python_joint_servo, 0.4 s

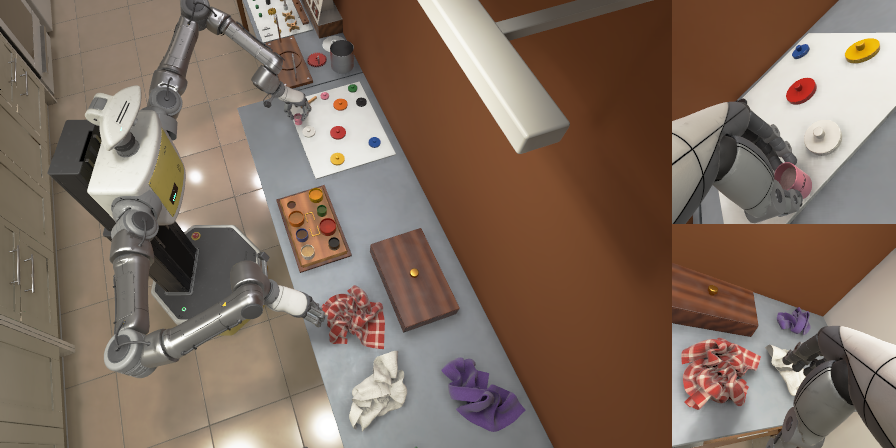R joints 47 93 -25 101 -102 78 -142, 577 -457 1116, 0 0 -100, 97 -26 0, 104, tips 9 -10 133, 25 112 135, 7 113 135, -11 113 131. L joints 61 99 -79 117 -120 40 -123, 510 430 896, 0 0 -100, -100 -9 0, 27, tips 15 -26 134, 26 -68 136, 7 -70 135, -11 -44 71. Torso joints 691. Base. Camera 723 -833 2366, -3 46 -89, 100 1 -3
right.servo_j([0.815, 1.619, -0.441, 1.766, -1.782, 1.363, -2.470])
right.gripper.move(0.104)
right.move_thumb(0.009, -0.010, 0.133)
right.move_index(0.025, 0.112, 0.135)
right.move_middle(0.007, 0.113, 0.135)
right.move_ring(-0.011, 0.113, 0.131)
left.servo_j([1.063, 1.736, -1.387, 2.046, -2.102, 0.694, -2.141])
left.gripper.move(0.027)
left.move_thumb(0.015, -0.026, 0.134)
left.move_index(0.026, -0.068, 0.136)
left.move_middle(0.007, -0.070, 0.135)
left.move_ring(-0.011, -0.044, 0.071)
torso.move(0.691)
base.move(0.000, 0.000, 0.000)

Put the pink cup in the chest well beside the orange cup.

right.servo_j([0.814, 1.620, -0.440, 1.767, -1.781, 1.362, -2.470])
left.servo_j([1.093, 1.768, -1.368, 2.058, -2.024, 0.716, -2.207])
left.gripper.move(0.010)
left.move_thumb(0.016, -0.041, 0.131)
left.move_index(0.025, -0.063, 0.134)
left.move_middle(0.006, -0.063, 0.133)
left.move_ring(-0.011, -0.044, 0.067)
